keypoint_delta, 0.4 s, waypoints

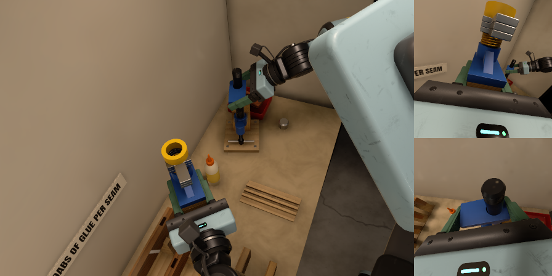R -9 659 669, -83 55 9, 10 -1 100, 85. L -112 526 309, -34 0 94, 94 -1 34, 46. Base. Camera 903, -10 78 61, 99 13 0

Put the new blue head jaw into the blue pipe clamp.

R499566500501499512499500487 L500499500489499495512499503 B500500500
